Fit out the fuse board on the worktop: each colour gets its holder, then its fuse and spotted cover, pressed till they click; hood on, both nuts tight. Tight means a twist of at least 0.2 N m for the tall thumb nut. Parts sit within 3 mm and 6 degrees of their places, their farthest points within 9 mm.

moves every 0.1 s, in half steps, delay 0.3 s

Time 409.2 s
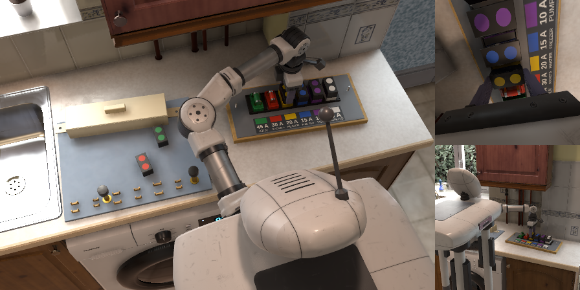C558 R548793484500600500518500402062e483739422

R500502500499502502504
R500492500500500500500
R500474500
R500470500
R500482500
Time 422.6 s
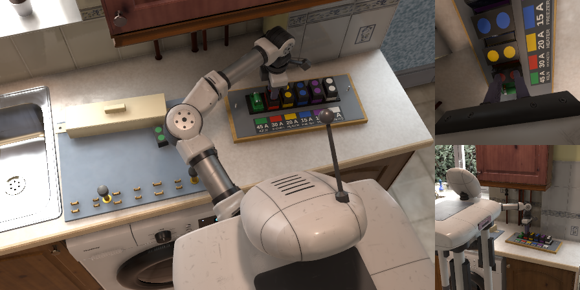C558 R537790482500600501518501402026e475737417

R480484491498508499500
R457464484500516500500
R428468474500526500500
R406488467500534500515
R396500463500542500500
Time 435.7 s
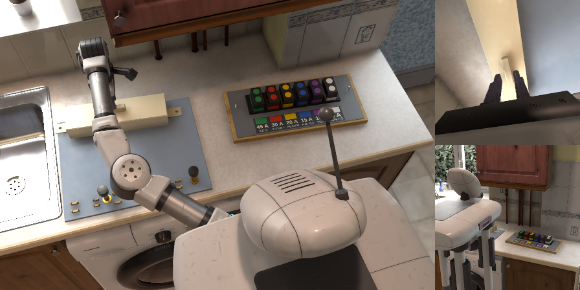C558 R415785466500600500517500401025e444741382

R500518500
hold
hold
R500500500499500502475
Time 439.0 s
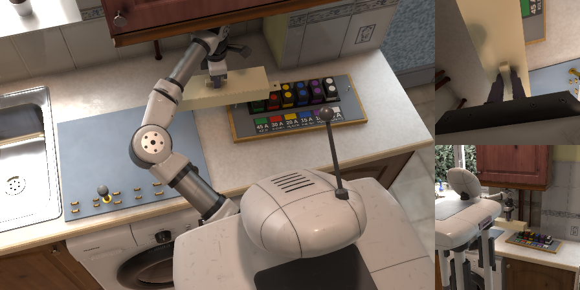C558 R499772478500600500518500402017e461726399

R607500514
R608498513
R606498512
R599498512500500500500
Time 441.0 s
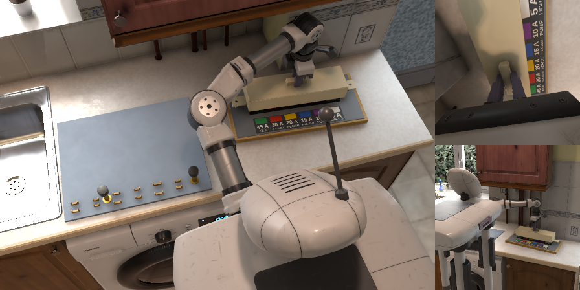C558 R554783485499600501518501402017e489733423

R500508500
hold
hold
R500500500
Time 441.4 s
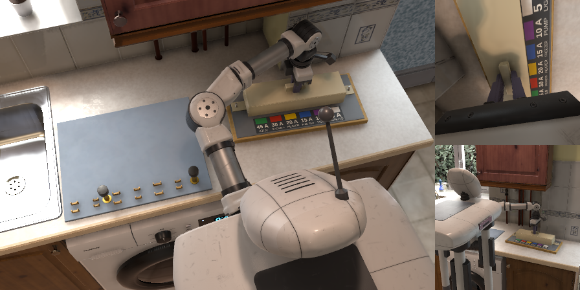C558 R554788485499600501518501402017e488735424

R500502500500500500510
R500502500500500500508
hold
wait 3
R500496500
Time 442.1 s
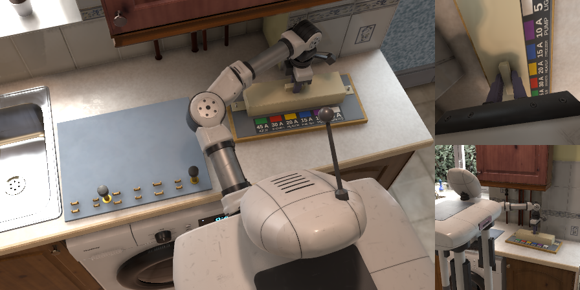C558 R554788485499600501518501402027e488735424

R500482500
R497466497
R484456486500494500500
R468454470500488500500
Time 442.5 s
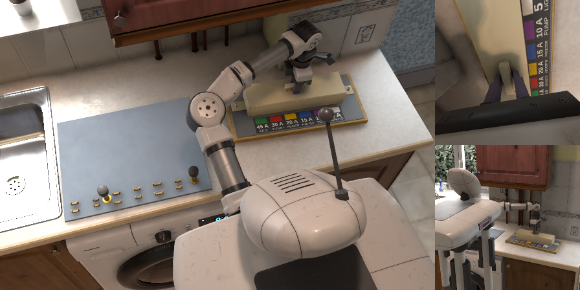C558 R554788485499600501518501402025e488735424

R446468448500484500500
R428488432500478500513e417490445
R419500427498472499500e411502439
R418500424498470499500
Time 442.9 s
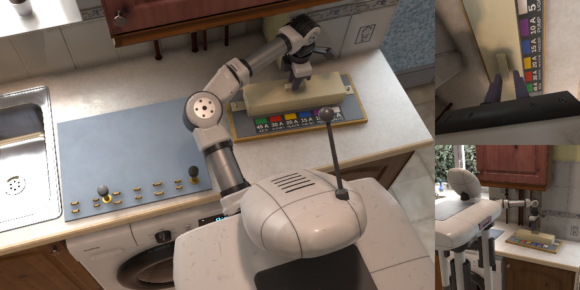C558 R549779481499600501523501403025e481729418

R418500424498468499500e417508426
R418500422498466499500e421522427
R418502424498464499500e428516419
R420500425498462499500e435504409
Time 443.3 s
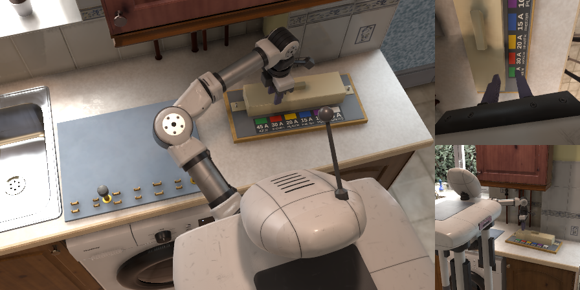C558 R532778464499600501543502410038e463729403

R420500425498462499500
R420500425498464499500
R420500425498464499500
R420500425500466500500
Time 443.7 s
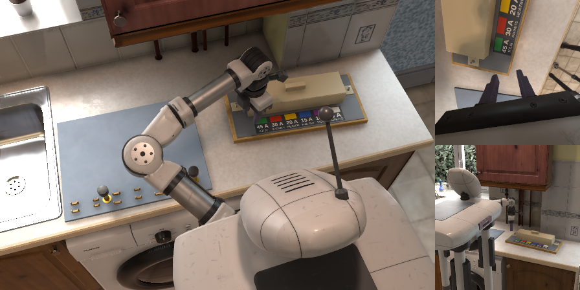C558 R514778448499600501566501425038e448731383

R420500425500468500500
R419500427498470499500
R421500427498472499500e492504384
R426502431497476501500e500500386
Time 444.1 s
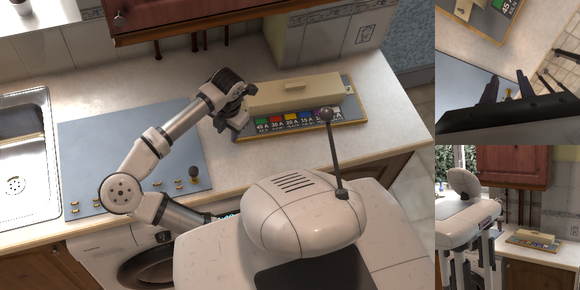C558 R499778433500600501581501442038e441731365

R444514448499482502500e502508417
R463528467500488500500
R480534483498492499500
R494528494
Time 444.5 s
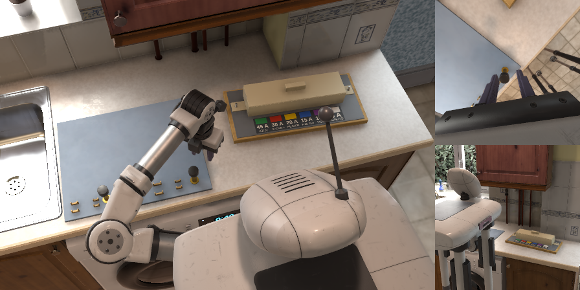C558 R480778416500600500592500462038e438734335

R500516500
hold
hold
hold
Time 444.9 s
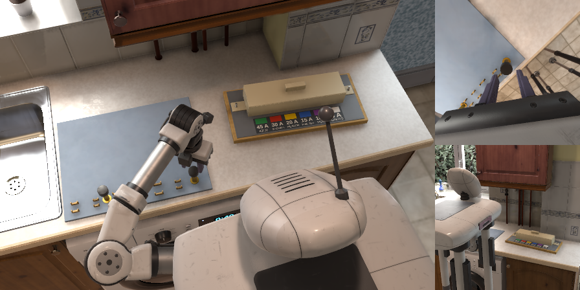C558 R477784412500600500594500466038e438737332

R499512504
R498524506
R500530506
R501530503
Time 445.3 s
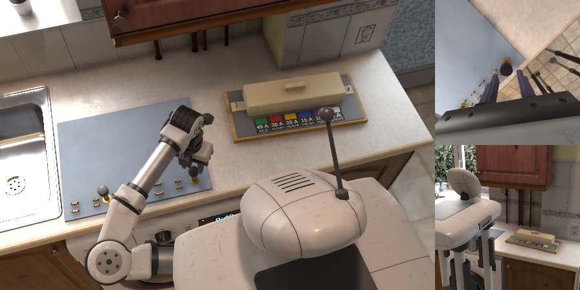C558 R477785412500600500594500466038e438737332

R500524500
R498516499502500501500
hold
R500502500
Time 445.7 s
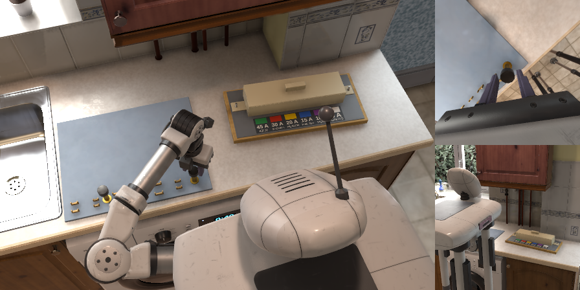C558 R477792413500600500594500466038e437740333

hold
R500500500500500500463
hold
hold
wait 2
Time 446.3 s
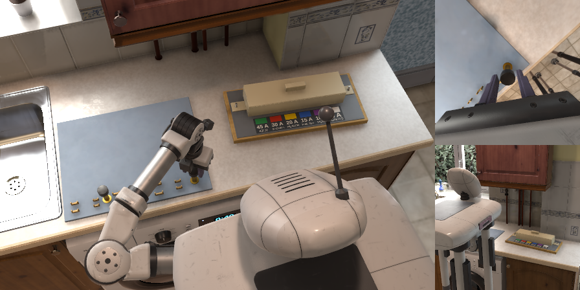C558 R477793413500600500594500466038e437741332

hold
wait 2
R500484500
R502466501500494500500
R504442508500478500500
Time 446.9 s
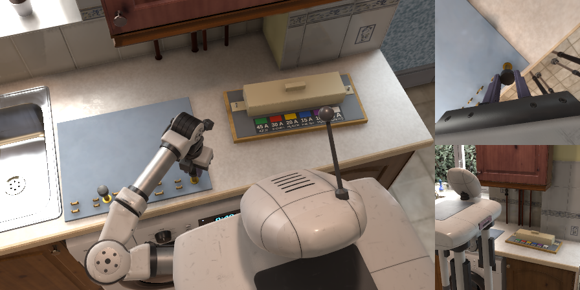C558 R476793413500600500594500466029e437741332

R509426518498462499500
R519424538498444499500
R530434561500430500500e515450570
R540458576500420500500e505482599
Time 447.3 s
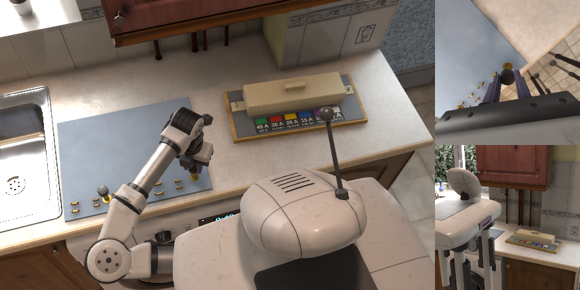C558 R477786414500600500596500473029e438736333

R545482587498416499500e503500611
R545496587500414500500e513498608
R546500585500412500500e517504601
R544500584500412500500e523502596
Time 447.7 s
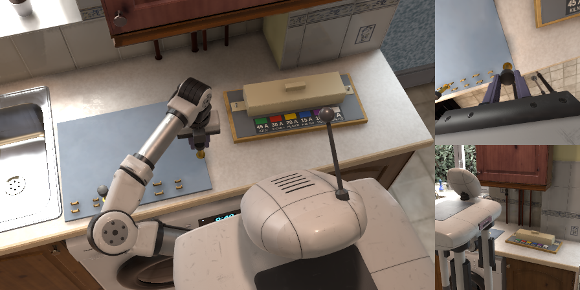C558 R483772426500600500597500523029e441726347

R544502584500412500500e528504594
R545500587500412500500e535502592
R548500590500416500500e541508594
R548502590500424500500e549500588
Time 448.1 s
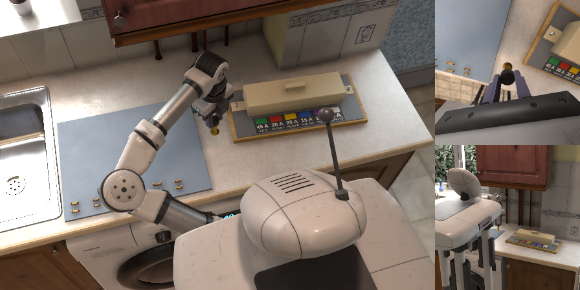C558 R494772447500600499557501582029e446727375

R545506587500432500500e553492575
R537510573502448501500
R530514556502464501500
R518520535502482501500
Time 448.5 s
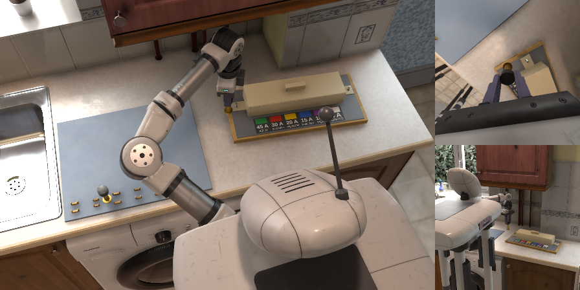C558 R503772464500600499507501600029e454727391

R508520520500494500500
R502512507500498500500
hold
hold
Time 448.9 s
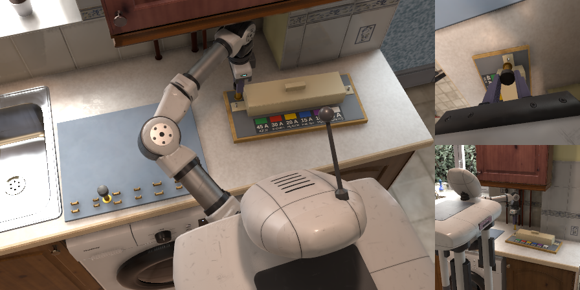C558 R510776477500600500478500597029e463727402

hold
R500500500
R496506499
R489518494
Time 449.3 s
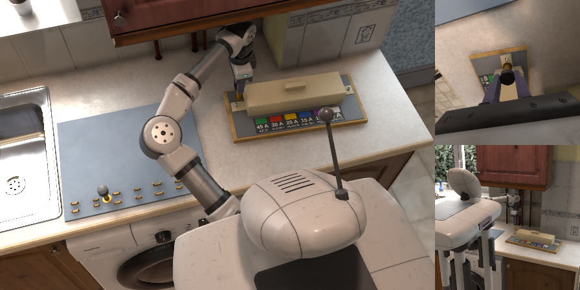C558 R510777478500600500477500597029e463727402

R487528494
R493536496
R499536497
R500528500
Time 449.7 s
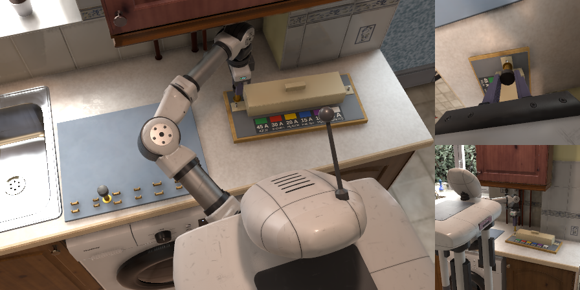C558 R508779477500600500477500597029e462728401

R500516500
hold
hold
hold
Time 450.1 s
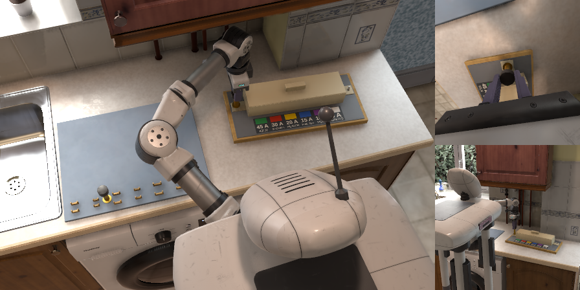C558 R508786477500600500477500597029e460731401

R500498500500546500500
R498500499502594501500
R498500499503610499500
R498500499500610500500
R500500500502610501500
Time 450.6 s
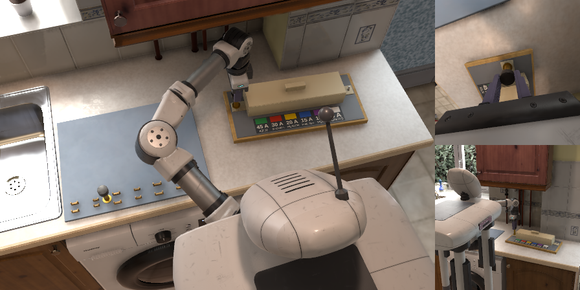C558 R508786477500600500501500600029e459733401

R500500500502612501500
R498500499500612500500
R498498499499612502500
R498500499501610503500e499522508
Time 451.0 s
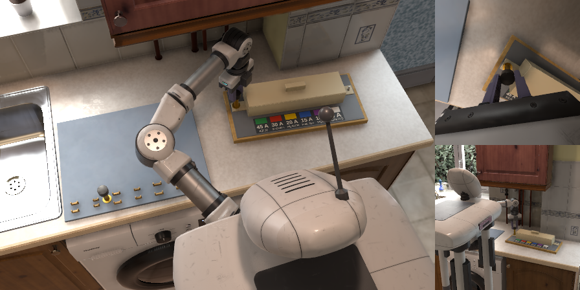C558 R508787477501600500574499567029e458739402

R498500499501610503500
R498500499502612501500
R498500499501612503500
R496500499501610503500
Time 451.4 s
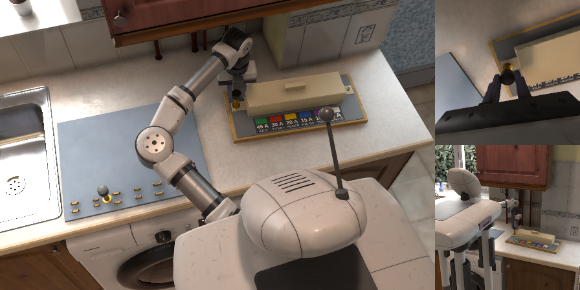C558 R508787477500600500600500500029e457742403

R496500499499612502500e504490501
R496500501499612502500
R496498501501610503500
R496498501501610503500
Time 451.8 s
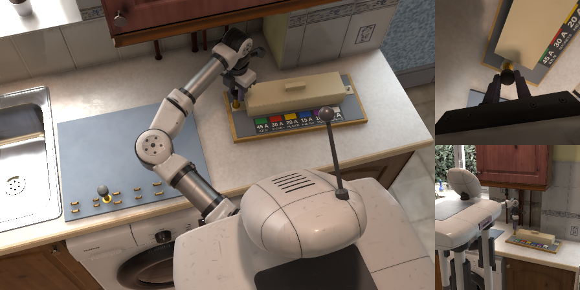C558 R508787477501600500559500419029e457745404

R496498501503606503500
R496498501504580501500e499486496
R496498501504552501500e499474491
R496498501504540501500
